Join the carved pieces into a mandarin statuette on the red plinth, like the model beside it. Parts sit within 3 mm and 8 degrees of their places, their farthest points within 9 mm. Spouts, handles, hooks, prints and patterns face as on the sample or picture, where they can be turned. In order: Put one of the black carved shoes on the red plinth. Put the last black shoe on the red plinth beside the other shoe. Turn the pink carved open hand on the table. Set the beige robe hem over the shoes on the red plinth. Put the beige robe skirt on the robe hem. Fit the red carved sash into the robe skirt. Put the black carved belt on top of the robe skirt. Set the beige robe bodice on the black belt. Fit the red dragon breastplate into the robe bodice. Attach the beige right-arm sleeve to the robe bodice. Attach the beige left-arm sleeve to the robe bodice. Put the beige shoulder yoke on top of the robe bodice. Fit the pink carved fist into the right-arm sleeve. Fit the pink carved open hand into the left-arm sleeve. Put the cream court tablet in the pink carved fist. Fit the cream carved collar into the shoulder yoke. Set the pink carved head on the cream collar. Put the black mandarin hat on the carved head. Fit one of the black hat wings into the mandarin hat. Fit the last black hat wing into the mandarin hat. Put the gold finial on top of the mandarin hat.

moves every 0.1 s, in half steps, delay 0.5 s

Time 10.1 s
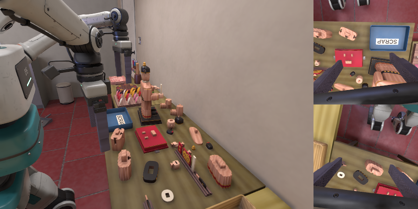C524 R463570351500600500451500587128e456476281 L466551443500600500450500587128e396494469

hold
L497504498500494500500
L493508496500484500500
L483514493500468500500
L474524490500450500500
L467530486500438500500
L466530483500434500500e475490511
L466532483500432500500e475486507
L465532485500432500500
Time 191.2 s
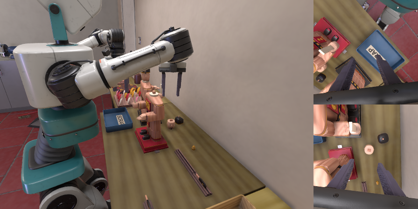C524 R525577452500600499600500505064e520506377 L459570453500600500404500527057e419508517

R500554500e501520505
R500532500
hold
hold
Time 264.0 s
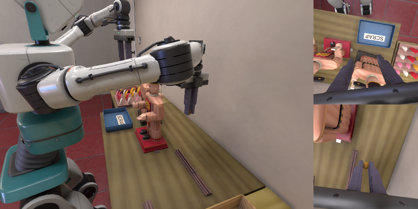C524 R541576410501600500591499542015e514513340 L465540465501600500439500579062e403493502

R426426536500504500500
R420434540
R419442541499502502500
R419448541499504502500e470458540
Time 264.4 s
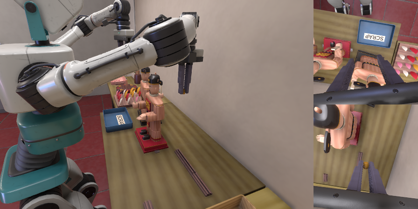C524 R532554413501600500592499538015e511502342 L465540465500600500439500579062e403493502

R433468533e469458526
R460504521e484478507
R486522508502500501500e498498499
R497514501
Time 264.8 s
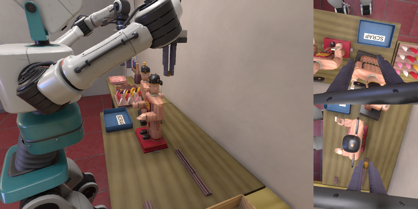C524 R516538421501600500593499537015e506493349 L465540465500600500439500579062e403493502

R500504500
hold
hold
hold
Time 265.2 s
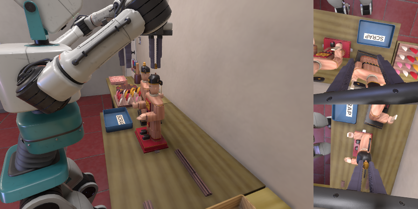C524 R504534428501600499594499535015e500486356 L465540465501600500439500579062e403492502

hold
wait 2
R503506499
R505512499
R503512499
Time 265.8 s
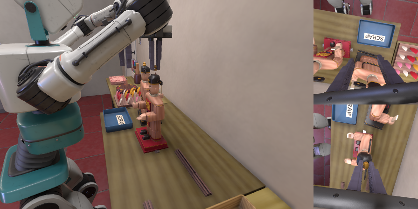C524 R504535428501600500594500535015e501486355 L465540465501600500439500579062e403493502

R500510500
R500510500
R500512500
R500518500
R500520500
hold
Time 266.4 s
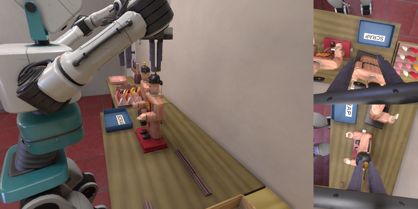C524 R504537427500600500594500535015e501487355 L465540465501600500439500579062e403493502

R501504498
R503502499
hold
hold
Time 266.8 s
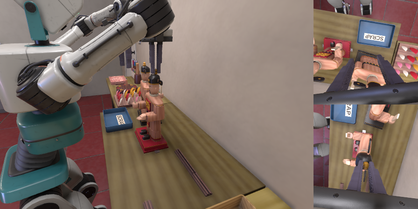C524 R504539427501600500594499535015e502488354 L465540465501600500439500579062e403492502

hold
R501502498500502500510
hold
hold
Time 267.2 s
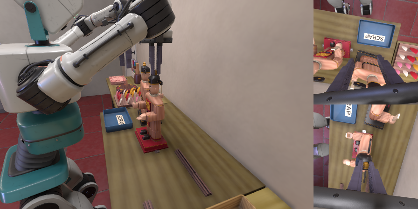C524 R504540428500600500594500535015e502488354 L465540465501600500439500579062e403493502

hold
hold
hold
R500492500
R500480500
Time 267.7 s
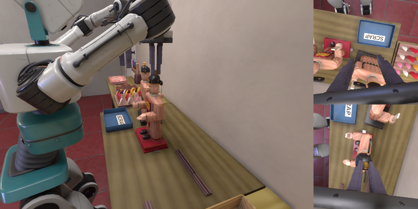C524 R504540427500600500594500534015e502488354 L465540465501600500439500579062e403493502

R503468490500510500500
R510462471500528500500
R516462452500544500500 L500500500
R520472440500558500500
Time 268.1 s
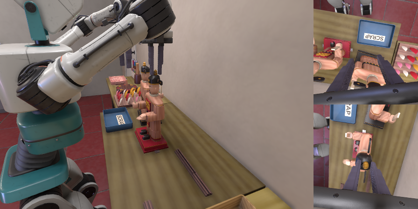C524 R504540427500600500594500534025e502488354 L465540465501600500439500579062e403493502

R521478434500564500500e492486440
R522480432500564500500e491486439
R522480432500564500500e490492441
R521480434500566500500
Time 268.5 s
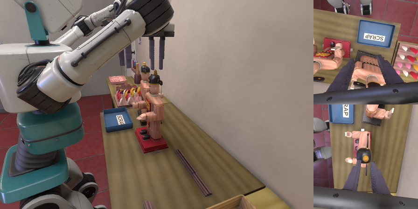C524 R506533423500600500598500521025e501486352 L465540465501600500439500579062e403493502

R520480436500564500500
R520482440498558499500
R516484452498546499500 L500500500
R512490467500532500500
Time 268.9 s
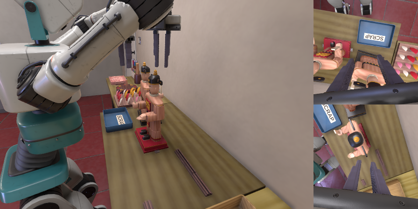C524 R511528409500600500596500474025e500483339 L465540465501600500439500579062e403492503

R507494483500518500500
hold
hold
R500500500
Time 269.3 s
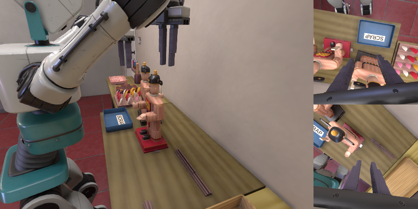C524 R515524395501600500575500434025e498483328 L465540465501600500439500579062e403493503

hold
hold
hold
hold
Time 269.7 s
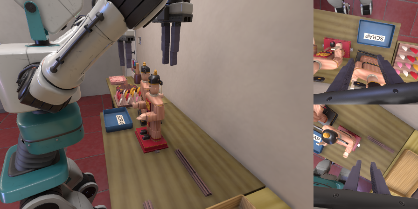C524 R516523392501600500566500425025e497483325 L465540465501600500439500579062e403493503

hold
hold
hold
hold
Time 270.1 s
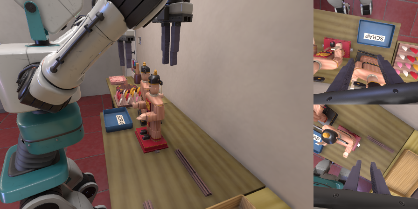C524 R516523392501600500567500425025e497483325 L465540465501600500439500579062e403493502

hold
hold
hold
hold
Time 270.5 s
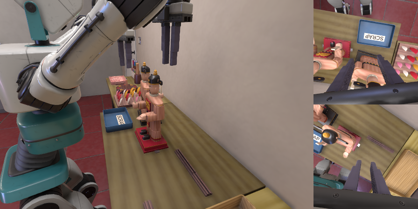C524 R516523392501600500567500425025e497483325 L465540465501600500439500579062e403493502

done
